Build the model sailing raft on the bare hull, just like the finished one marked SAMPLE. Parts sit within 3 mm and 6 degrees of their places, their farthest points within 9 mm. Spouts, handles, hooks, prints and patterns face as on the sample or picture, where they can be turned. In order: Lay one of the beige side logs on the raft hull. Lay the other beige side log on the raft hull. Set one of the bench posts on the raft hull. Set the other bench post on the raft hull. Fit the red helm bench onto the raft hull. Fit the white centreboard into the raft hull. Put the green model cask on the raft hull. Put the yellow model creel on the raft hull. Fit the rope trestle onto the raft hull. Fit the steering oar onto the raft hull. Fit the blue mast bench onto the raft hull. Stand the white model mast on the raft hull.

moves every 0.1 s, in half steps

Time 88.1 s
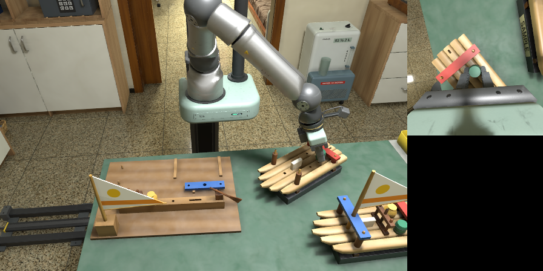C540 R580676431535594499496500400026e491569462

R500512500
R500510500
R498512501
R498514501
R500514500
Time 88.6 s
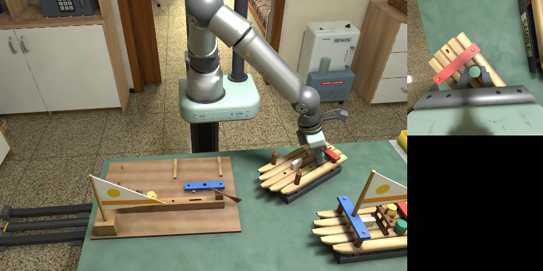C540 R580679431535594498496499400026e492570461

R500514500
R500516500
R498514501
R498514501
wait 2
R498508501
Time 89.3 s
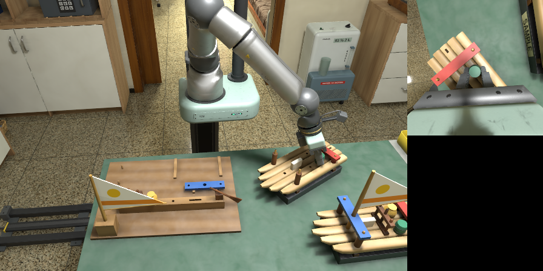C540 R580680431536593498496499400026e493570461

R498502501501500502512
R498500501
hold
hold
R500498500
R500488500
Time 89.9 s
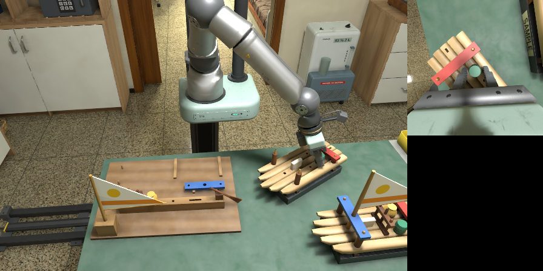C540 R579679431535594498496499400038e493570461

R500476500
R500464500
R496456499500500500515e478488512
R478456494502502499500
R455458488502504499500
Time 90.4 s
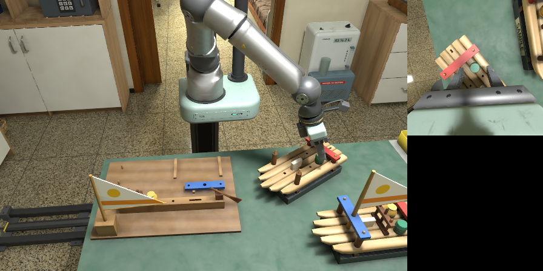C540 R577670430535594498495500400053e488567464

R431462482500506500500
R413466477500508500500
R401470473500510500500
R399472474500510500500
R399478474500510500500
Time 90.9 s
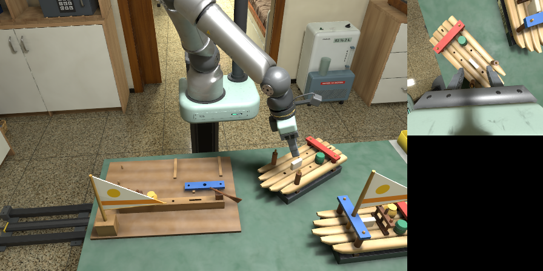C540 R553660424535594495487499401053e471561475

R399484474500510500500
R399488474500508500500
R397490473500508500500e440506529
R394496471500510500500e443510526
R395500473500510500500e449510525
